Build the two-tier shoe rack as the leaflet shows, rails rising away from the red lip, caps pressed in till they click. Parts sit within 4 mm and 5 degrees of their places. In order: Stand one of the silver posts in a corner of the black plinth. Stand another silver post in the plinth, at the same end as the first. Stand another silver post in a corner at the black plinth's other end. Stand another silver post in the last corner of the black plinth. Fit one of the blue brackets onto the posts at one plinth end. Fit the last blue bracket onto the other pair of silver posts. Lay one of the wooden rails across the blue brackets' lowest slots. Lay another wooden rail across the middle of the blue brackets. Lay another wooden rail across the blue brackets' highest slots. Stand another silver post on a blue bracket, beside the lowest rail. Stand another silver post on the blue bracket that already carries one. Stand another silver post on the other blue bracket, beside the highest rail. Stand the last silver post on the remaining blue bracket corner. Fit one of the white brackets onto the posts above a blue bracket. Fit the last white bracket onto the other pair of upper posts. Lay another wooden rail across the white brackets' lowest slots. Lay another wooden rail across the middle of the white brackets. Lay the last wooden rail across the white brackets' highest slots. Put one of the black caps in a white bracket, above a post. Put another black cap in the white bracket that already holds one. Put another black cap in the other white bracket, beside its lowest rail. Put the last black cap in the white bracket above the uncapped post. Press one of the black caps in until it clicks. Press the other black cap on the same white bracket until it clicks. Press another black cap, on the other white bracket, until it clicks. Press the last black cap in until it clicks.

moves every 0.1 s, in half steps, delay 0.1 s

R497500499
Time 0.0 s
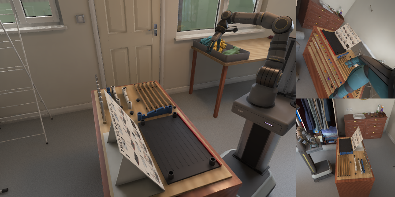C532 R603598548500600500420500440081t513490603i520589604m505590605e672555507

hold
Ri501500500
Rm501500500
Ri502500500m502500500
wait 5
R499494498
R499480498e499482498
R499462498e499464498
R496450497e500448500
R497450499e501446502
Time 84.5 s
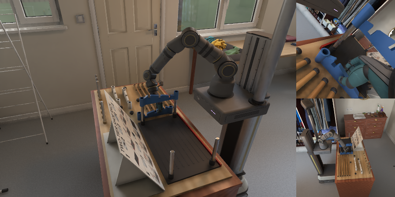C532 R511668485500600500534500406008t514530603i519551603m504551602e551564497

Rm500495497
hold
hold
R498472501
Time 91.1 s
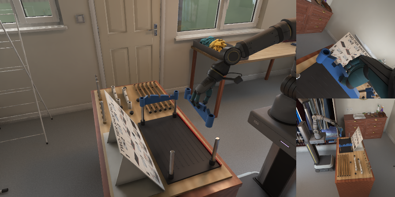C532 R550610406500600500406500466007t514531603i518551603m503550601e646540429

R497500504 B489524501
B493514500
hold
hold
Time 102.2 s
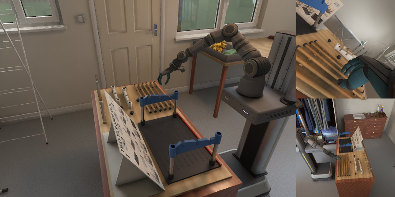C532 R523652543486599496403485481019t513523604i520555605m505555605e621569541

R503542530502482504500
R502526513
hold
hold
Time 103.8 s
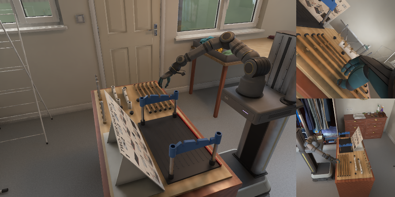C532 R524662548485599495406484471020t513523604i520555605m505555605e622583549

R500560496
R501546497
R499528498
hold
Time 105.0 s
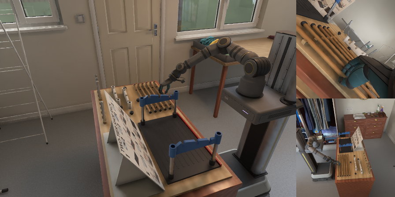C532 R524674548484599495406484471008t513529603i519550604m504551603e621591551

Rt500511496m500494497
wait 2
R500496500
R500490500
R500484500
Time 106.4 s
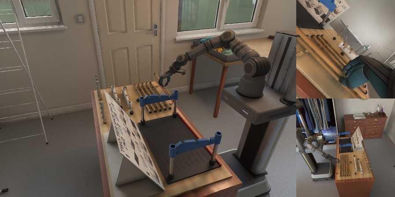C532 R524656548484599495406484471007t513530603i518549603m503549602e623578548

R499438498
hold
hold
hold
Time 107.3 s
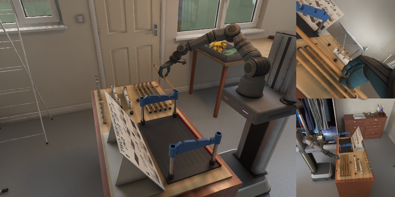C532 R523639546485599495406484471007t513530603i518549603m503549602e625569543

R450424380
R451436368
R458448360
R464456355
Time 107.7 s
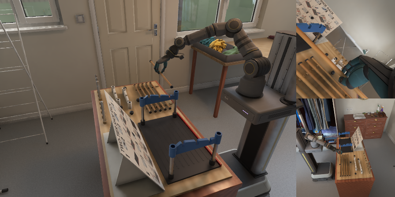C532 R515625529485599495406484470007t513530603i518549603m503549602e620560533

R473464350
R482468351
R494474347498498501500
R503478347
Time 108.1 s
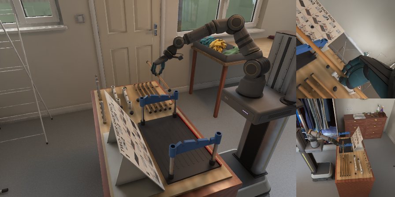C532 R510619506485599495406484470007t513530603i518549603m503549602e615553521

R514484348
R524488350501498502500
R534492352
R543496352
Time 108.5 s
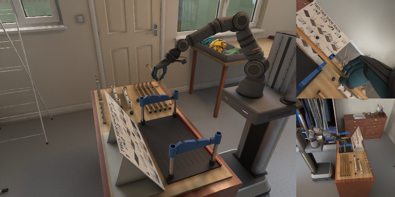C532 R511616482484599495406484469007t513530603i518549603m503549602e615548508

R553500355
R562504360
R572508366
R581514371
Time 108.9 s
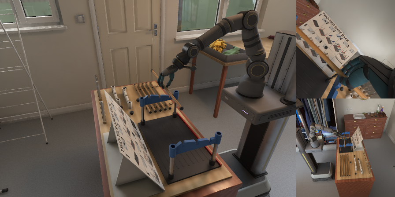C532 R519616459484599495406483469007t513530603i518549603m503549602e618544495

R588522376
R592530383498498501500
R584536403
R568540426
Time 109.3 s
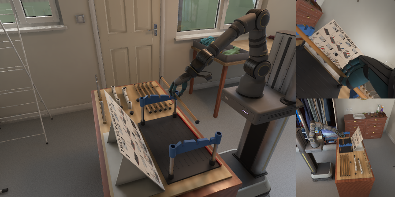C532 R532619440484599495407483469007t513530603i518549603m503549602e625542484

R547536455
R530530474
R514520488
hold
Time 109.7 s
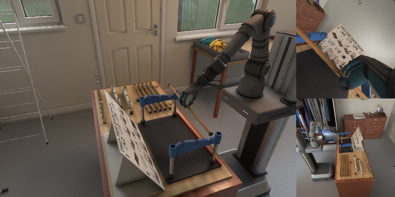C532 R541625430483598494407483468007t513530603i518549603m503549602e628542479

hold
hold
hold
hold
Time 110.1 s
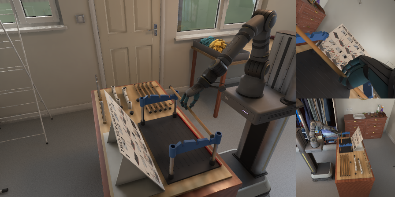C532 R542627429484598494407483468007t513530603i518549603m503549602e628542478

hold
R499500503
R497500504
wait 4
R496518504496498500500e489504496
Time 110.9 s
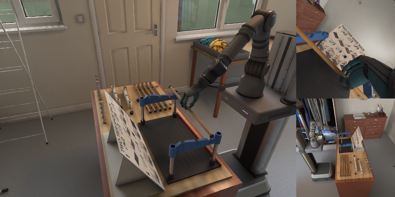C532 R541627430484598494407483468007t513530603i518549603m503549602e628542478

R495538507492496497500e485508483
R495554509e477512485
R499554507496496496500
R500548504
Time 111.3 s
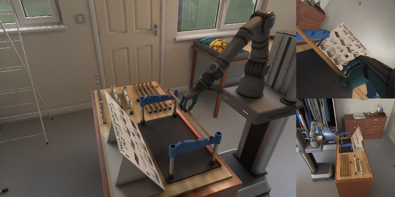C532 R541632430485598491407482467007t513530603i518549603m503549602e626543476

R499538503497498499500
R500530500
hold
hold
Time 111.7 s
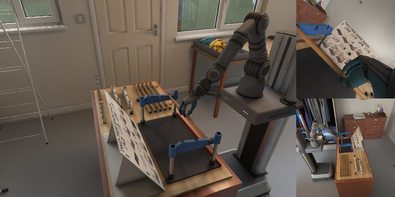C532 R541639431485598490407483466007t513530603i518549603m503549602e621545478

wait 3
R498500501t500505498i500498499m500498499
R498498501t500499500i500501500m500501500
R498494501
R498488501t500499500i500501500m500502500
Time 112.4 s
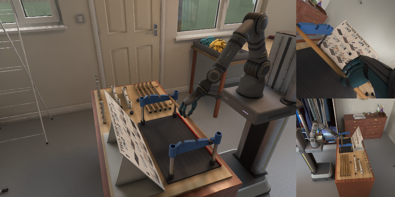C532 R541639431485598490407483466009t513529603i518550603m503550602e620545478

R499470503t500498500i500502500m500502500
R497456504i500502500e544488476
R490454507499500498500e552492456
R479456512t500496501i501502501m501502502e548498447
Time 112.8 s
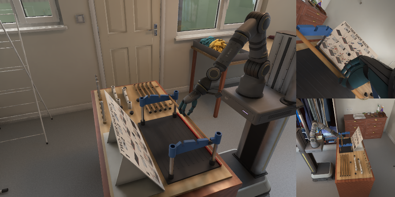C532 R541636431486598490407483466013t513527603i518552604m503552602e623544477

R471462519t500495501i501503501m501503502
R468466525i501503501m501504502
R467470528502500499500i501503501m501503501
R465472533504502498500t500498500m501502501
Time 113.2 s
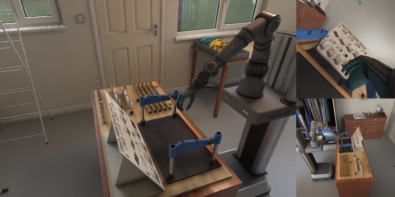C532 R537629433486598489407483466021t512522604i519556605m504556604e629544470

R445472552504502496500
R424472576505502491500
R406476600507502488500
R403482615507500483500i500501500
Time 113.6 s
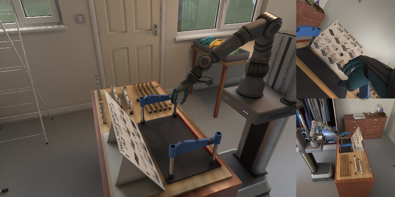C532 R530625440488599491407486467023t512521604i520557605m505557605e627545467

R410488625509500482500
R417492630508500480500
R428496634508502480500
R437500638507502483500
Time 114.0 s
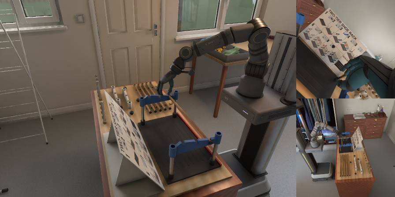C532 R516623458498600496406496466024t512521604i520558605m505557605e614552465

R446504643506502486500
R456506646505502488500
R466510648
R478514649
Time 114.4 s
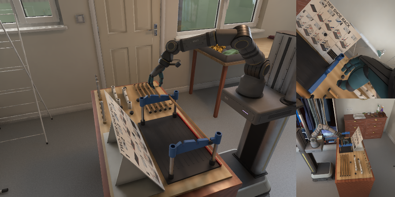C532 R507623480507600499406506467024t512521604i520558605m505557605e601559470

R488520651502502504500
R498522650500502509500
R509528649497502513500
R519532647496502515500
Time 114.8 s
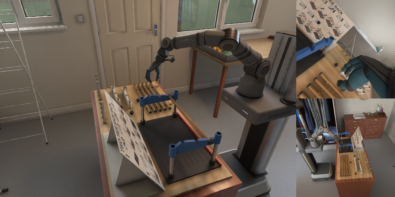C532 R504626504507600500405507468024t512521604i520558605m505557605e594564481

R528540647495502518500
R536546641496502520500
R544558634496502520500
R548570624496502520500
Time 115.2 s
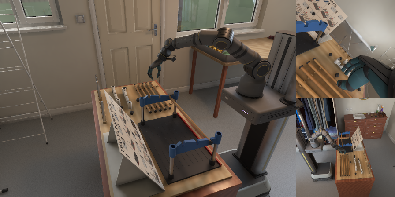C532 R508631527498600498405497469024t512521604i520558605m505557605e592565492

R542592599495502518500
R535608572496502515500
R523610542
R512598521
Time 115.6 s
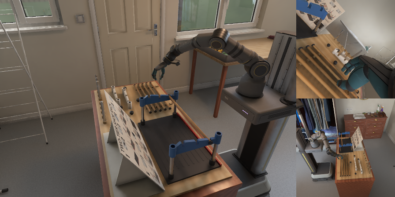C532 R514644544488599495405487470024t512521604i520558605m505557605e591569503

R504572507
R500548500501500502500
R499526498
hold
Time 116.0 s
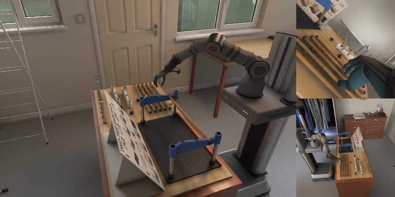C532 R516658547486599495406485470024t512521604i520558605m505557605e588575507

hold
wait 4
R502498499
hold
hold
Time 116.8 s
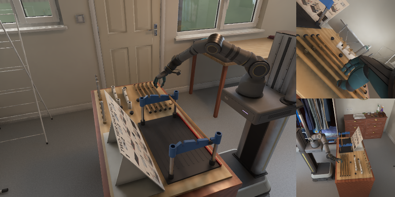C532 R516659546485599495406485470024t512521604i520558605m505557605e588576508

hold
R501528497t500502500i500497500m500498500
R503554496500502500500t501503500i500499500m500499500
R504574496t501507499i500497499m500497499
R503572496t501500500i500499500m500499500
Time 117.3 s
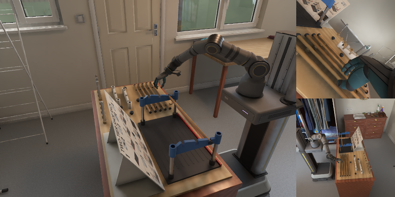C532 R516662546485599495406485470021t512522604i520556605m505556605e587577508

R502560499t500503500i500498500m500498500
R500544500t500498501i500500501m500500501
R500526500
Rm500501500
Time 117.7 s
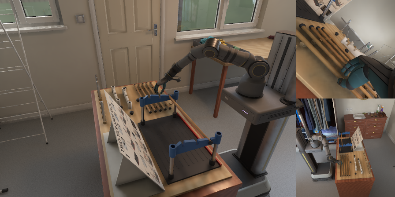C532 R516673546485599495405485471017t513525604i520555605m505555605e586583510

R500504500
hold
hold
hold
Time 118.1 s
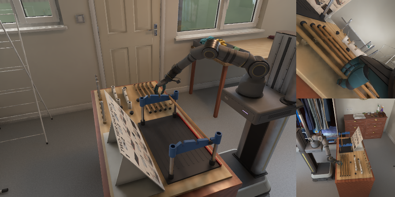C532 R516674546485599495406485471019t513524605i520555606m505555605e585584510

Rt500505500i499497500m499497500
Rt501512497i499494498m499494497
Ri499494498
Rt502511496i499494498m499494497
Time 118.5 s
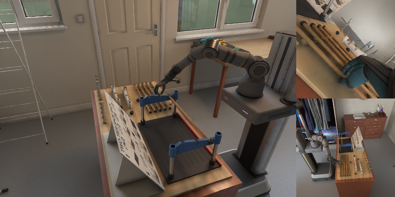C532 R516674546485599495405485471009t513530604i519551605m504552604e585584510

Rt501511496i499494498m499494497
Rt501512496
hold
hold
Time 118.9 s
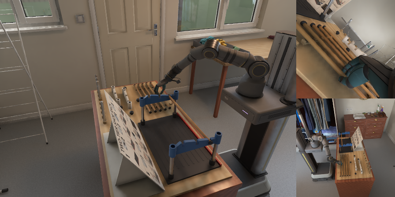C532 R516674546485599495406485471007t513531603i518550604m503551603e585584510

hold
R500496500
R500490500
R500484500
R500476500
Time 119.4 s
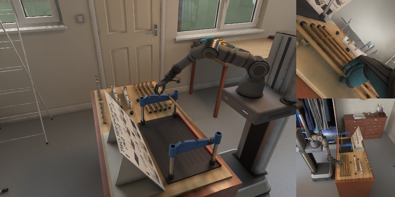C532 R516674546485599495406485471007t513531603i518550604m503551603e585584510

R499468498
R499456498
R499426498
R500394500
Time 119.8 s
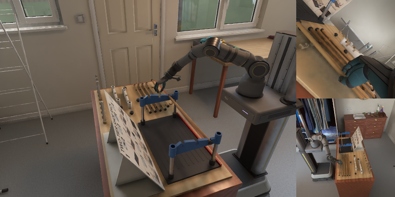C532 R516668546485599495406485471007t514531603i518551604m503550603e586581509

R500366500
R502364499
R502396499500498500500
hold
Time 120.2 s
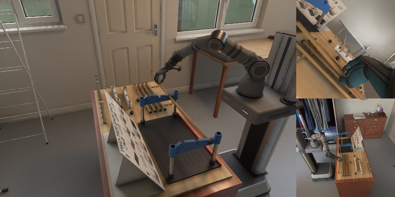C532 R516649546485599496406484471007t514531603i518551604m503550603e590571506

R500478500
hold
hold
hold
R495458485
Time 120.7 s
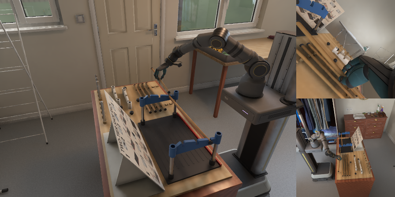C532 R516644546485599495406484470007t514531603i518551604m503550603e592568505

R490420467
R484396436
R482402409
R479420385
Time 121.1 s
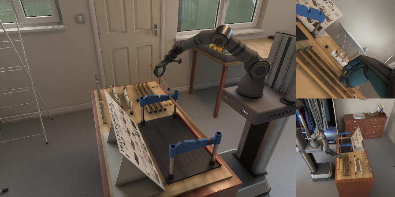C532 R515635542485599495406484470007t514531603i518551604m503550603e594563501

R478436370498500501500
R482450364
R486460360
R492468357500498500500
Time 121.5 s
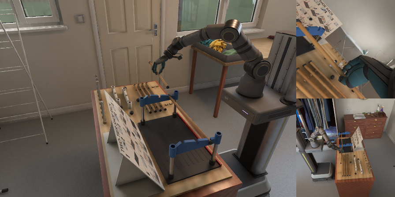C532 R512624523485599495406484471007t514531603i518551604m503550603e601555491

R497472354
R501478352
R503482353498498501500
R508486353
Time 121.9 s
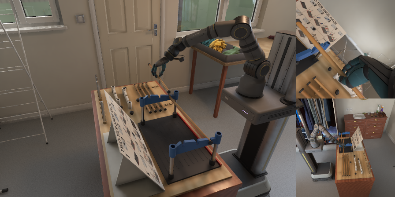C532 R511619500485599495406484470007t514531603i518551604m503550603e608550483

R511488354
R517492353
R521496353
R525498356
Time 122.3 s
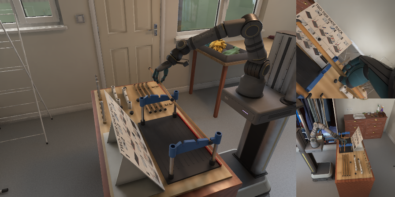C532 R512618477484599495406484470007t514531603i518551604m503550603e615548476

R529500356
R533504359
R537508359500498500500
R543512361
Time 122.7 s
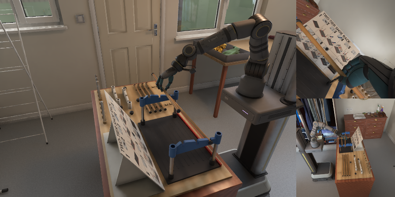C532 R517618454485599495406484470007t514531603i518551604m503550603e620547469

R545514366499498503500e537514444
R542518386e533516450
R536520411e525514461
R524520441
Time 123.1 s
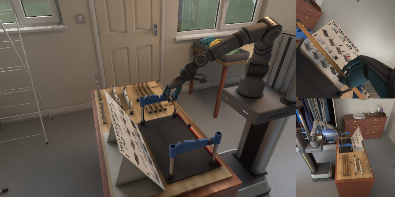C532 R523620433484599495407483469007t514531603i518551604m503550603e626549460

R516518465
R508512485
hold
hold
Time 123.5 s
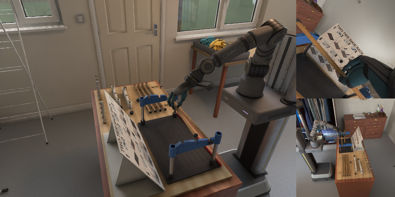C532 R527623425483598494407483469007t514531603i518551604m503550603e628551456

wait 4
R497500504
hold
hold
hold
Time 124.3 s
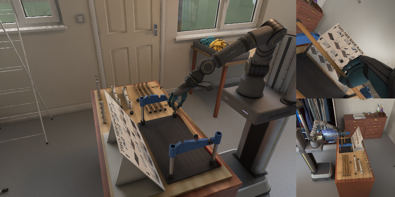C532 R527623425484598494407483469007t514531603i518551604m503550603e628551456

hold
R500522504500494500500
R500544509500488500500
R500560509500486500500
R500560509500488500500
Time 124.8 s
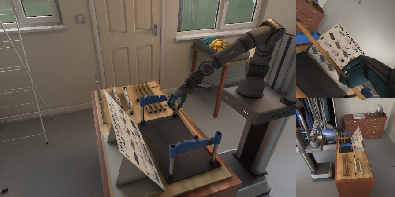C532 R527626425484598494407483466007t514531603i518551604m503550602e626551458

R500550504500492500500
R501538502
R501524502
hold
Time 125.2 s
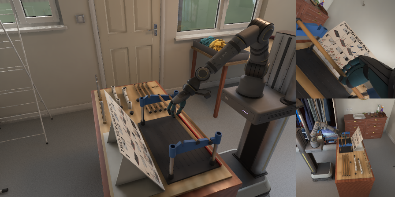C532 R527635426484598493409483461007t514531603i518551604m503550603e619550464

hold
hold
hold
R498500501t501509497i500496498m500496498
R498498501t500503499i500499499m500499499
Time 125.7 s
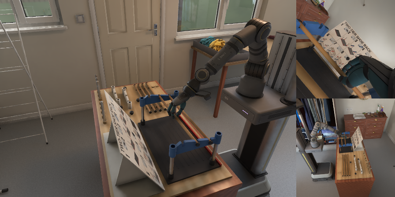C532 R527636426484598493410482461006t514531603i518551604m503550602e617550466

R498494501t500499500i500501500m500501500
R498486501t500499500i500501500m500501500
R500470500t500498500i500502500m500502500
R499454507t500498500i500502500m500502500
